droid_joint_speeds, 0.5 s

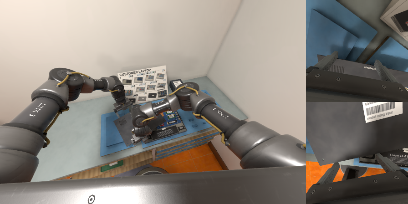R joints 71 -9 -111 94 -71 -26 -20, 367 54 905, 10 6 -99, 54 -84 0, 110. L joints 83 12 -127 64 -53 17 -1, 576 187 907, -11 -6 -99, 54 -84 -1, 110. Torso joints 901. Base. Camera 126 -7 1591, 62 -3 -78, -5 -100 0

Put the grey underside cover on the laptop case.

[0.00, 0.00, 0.00, 0.00, 0.00, 0.00, 0.00, 0.00, 0.00, 0.00, 0.00, 0.00, 0.00, 0.00, 0.00, 0.00, 0.000, 0.000, 0.000, -0.062]
